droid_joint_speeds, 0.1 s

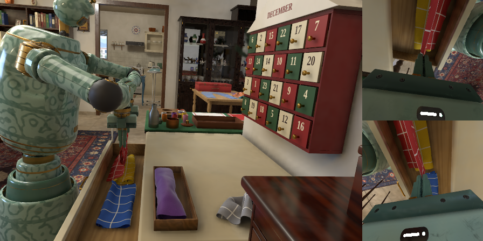R joints 86 39 -95 130 101 -106 36, 389 -126 785, 3 0 -100, 100 1 3, 3. L joints 91 34 -100 129 100 -101 38, 385 102 785, 2 -1 -100, -100 1 -2, 3. Torso joints 224. Base. Camera 492 -1152 1118, 12 97 -21, 99 -11 6

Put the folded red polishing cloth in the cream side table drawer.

[-0.17, -0.01, 0.02, -0.18, -0.36, 0.09, -0.17, 0.95, -0.19, 0.02, -0.01, -0.11, -0.46, 0.07, -0.10, 0.96, 0.000, 0.000, 0.000, 0.00]
